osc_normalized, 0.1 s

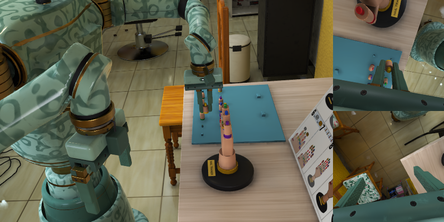R 440 -363 1044, 0 0 -100, 0 100 0, 110. L 462 151 890, 2 -1 -100, -96 -27 -2, 16. Base. Camera 741 -744 1463, -36 77 -52, 93 36 -11

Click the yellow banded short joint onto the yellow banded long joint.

[0.000, 0.000, 0.000, 0.000, 0.000, 0.000, -1.00, 0.057, -0.060, 0.108, 0.000, 0.006, 0.007, 1.00, 0.000, 0.000, 0.000]
